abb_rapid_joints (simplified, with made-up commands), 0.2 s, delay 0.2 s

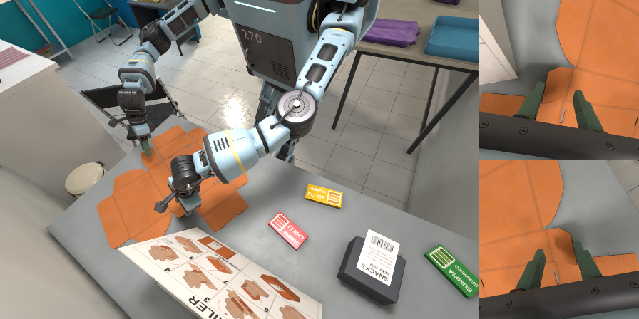R joints 87 28 -84 70 68 -60 55, 630 -166 67, 31 16 -94, -15 -97 -22, 45. L joints 88 17 -79 47 79 -61 21, 671 149 66, 24 -24 -94, -13 -97 22, 46. Torso joints 471. Base. Camera 701 539 700, -36 -48 -80, -70 70 -11
T_ROB_R: MoveAbsJ [86.8,28.2,-84.0,70.5,68.0,-60.5,55.1], v10, fine, tool0;
T_ROB_R: g_MoveTo 45.3;
T_ROB_L: MoveAbsJ [87.6,17.1,-79.1,46.7,79.1,-61.2,21.3], v10, fine, tool0;
T_ROB_L: g_MoveTo 45.5;
Set_torso [470.8];
Set_base [0.0,0.0,0.0];

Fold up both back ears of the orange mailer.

T_ROB_R: MoveAbsJ [86.2,22.6,-81.9,66.1,72.4,-54.0,54.5], v300, fine, tool0;
T_ROB_R: g_MoveTo 42.2;
T_ROB_L: MoveAbsJ [86.3,12.4,-75.0,44.6,84.0,-59.0,20.4], v300, fine, tool0;
T_ROB_L: g_MoveTo 42.4;
Set_torso [467.6];
Set_base [0.1,0.0,0.0];
